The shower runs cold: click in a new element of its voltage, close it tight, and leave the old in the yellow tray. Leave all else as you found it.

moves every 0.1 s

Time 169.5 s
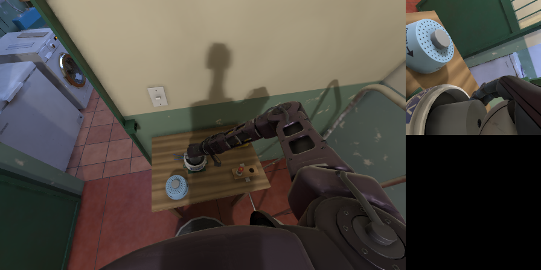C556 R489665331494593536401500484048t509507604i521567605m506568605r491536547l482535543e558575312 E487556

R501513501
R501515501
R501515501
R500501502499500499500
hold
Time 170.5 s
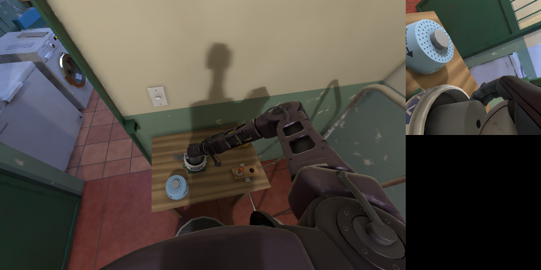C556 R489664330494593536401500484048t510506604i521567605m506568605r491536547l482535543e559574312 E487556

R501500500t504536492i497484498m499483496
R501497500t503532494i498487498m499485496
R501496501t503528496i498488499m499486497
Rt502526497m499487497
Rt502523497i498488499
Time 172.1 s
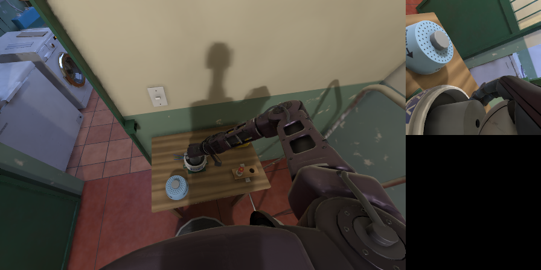C556 R489664330494593535401500483050t510506604i521568605m506569605r491536547l482535543e559574311 E487556

Rt499510500i499495500m500495499
R501498500t500499500i500500501m499500500
R501497500501499499500t500497500i500502500m500502500
Rt500496500i500504500m500504500
R500499500500498499500t501491500i499511500m500510500r500500501l500500501
R500499499500498500500t501495500i499511500m500510500r501497503l500499502
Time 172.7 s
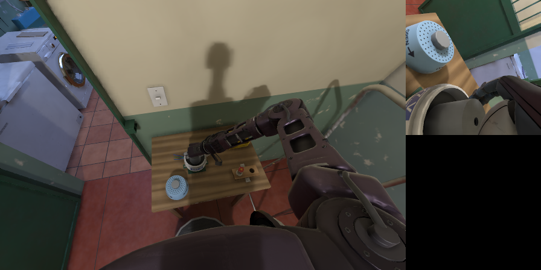C556 R490663330494593535402501482066t511499605i521577606m506577606r491536548l482535543e559573312 E487556

R499496499t502498500i499507500m500506500r500498505l501498505
R499491498i499500500r500499503
R497484497499499500500r500500502l500500503
R495477494498498499500r500500502l500500501
R490476488497495498500l500500501
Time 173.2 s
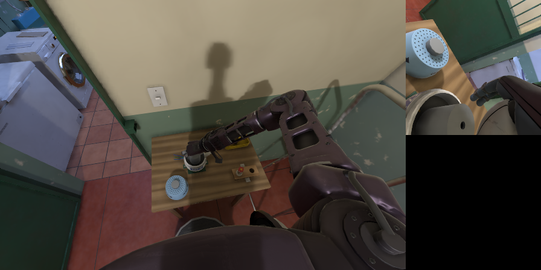C556 R489657329493594534402501479069t512499605i520580606m506581605r492534553l482533548e558567313 E487556

R484481479495492497500m499499500r500500502l500500501
R477489471493488497500r500500502l500500501
R473494465491486496500m500499500l500500501
R472499463490484495500
R472502462490484495500r500500501l501500501
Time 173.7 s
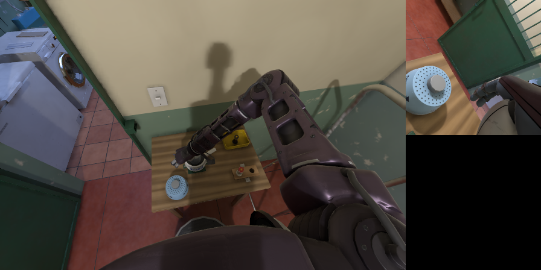C556 R478653314494598520409503458068t512499605i520580606m505580605r492534555l482533549e543557318 E487556

R473508465490484495500
R475515468490485495500e453506496
R479523473490485495500e459518492
R483528477491486495500e468528489
R487526482493488496500
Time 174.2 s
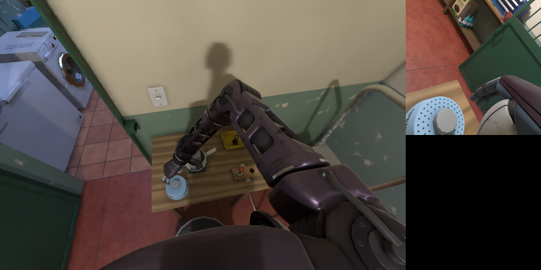C556 R468663300499600504422501437068t512499605i520580606m506580605r492534556l482533550e523562316 E487556

R491520487495492498500
R495512492497495499500
hold
hold
hold
R499505500t500507500i500495500m500495500
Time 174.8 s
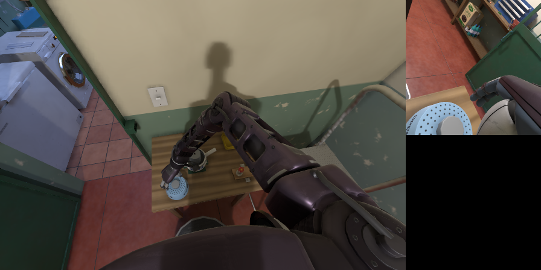C556 R467667297500600500426500432068t512499605i520580606m506580605r492534556l482533550e518568313 E487556

R500512499t500510500i500490500
R500521499t500504500m500495500e504524493
R500525499t500504500i500498500m500495500e505529491
R501523499t500501500m500499500e504526491
R500515499t500506500i500500499m500498500r500500499e502517493
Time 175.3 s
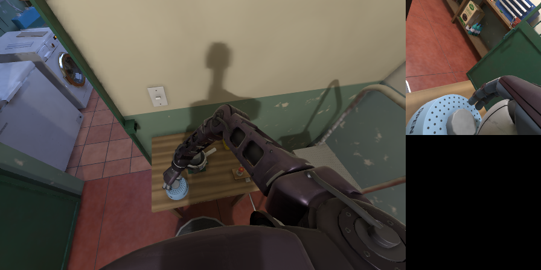C556 R467676297500600500426500432053t512507605i520572606m506573605r492534556l482533550e519577310 E487556

R500507500t500502500m500498500r500501500
Rt500505500i500499500m500496500r500500499
Rt500499500i500499500m500498500r500500501
hold
hold
Rt500504500i500495500m500495500
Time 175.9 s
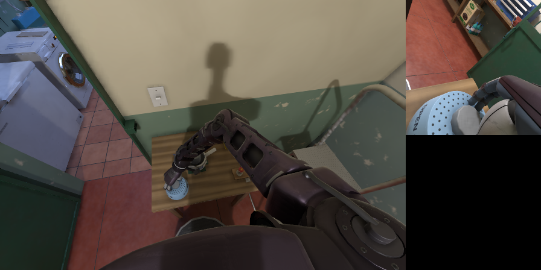C556 R467678298500600500426500432048t512509605i520570605m505570605r492534556l482533550e519580309 E487556

Ri500495500
Ri500495500m500495500
Rt500504500i500495500m500494500
Rt500504500i500495500m500494500
Rt500504500i500495500m500494500
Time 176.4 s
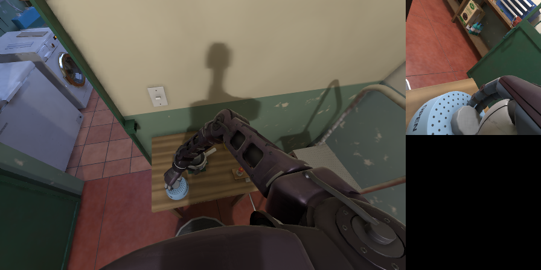C556 R467678298500600500426500432036t512514605i520563605m505562606r492534556l482533550e519580309 E487556

Rt500500499i501500500m500499500
Rt501510498i500497499m500496498r500500499l500500499
Rt502519496i499493499m500492497r500500497l500500498
Rt502525494i498489498m499488496
R499497499i499489498l501500498
R499492498t501524494i499487497m499487496r500500498l501500498
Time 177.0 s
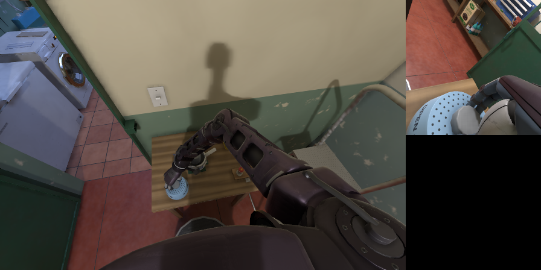C556 R467677298500600500426500432032t513516604i520561605m505561605r492534553l483533548e519579309 E487556

R499481499500498500500r500500498e504485508
R500468500500495500500r500500498l500500498e507474512
R500455501500493500500e510465515
R501447501500491500500t502524493r500500498l500500498e512460516
R503442504500490500500e517460514
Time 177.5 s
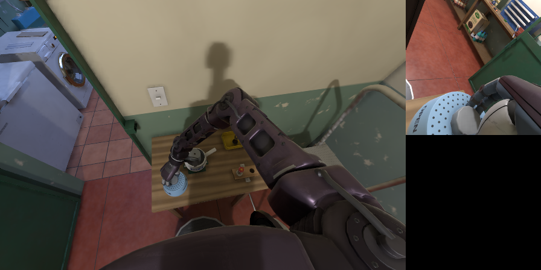C556 R467658298500600500434500425031t512516604i520561605m505560605r492534550l482533545e523566314 E487556

R505441507500490500500e523463511
R509446513500490500500r500501498l500501499e527472508
R514456519500490500500e526483506
R520468528500490499500e526489503
R526481537500490499500e522496501
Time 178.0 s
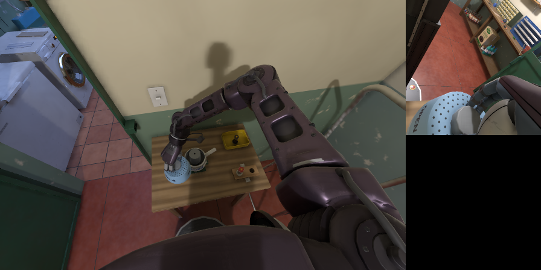C556 R474638308500600501447500415031t512516604i520561605m505560605r492534548l482534544e534555319 E487556

R530492543500490500500r499501499l500501499e517503500
R532498546499490500500
R531503543499491500500
R526509536500492499500
R518517525501494499500
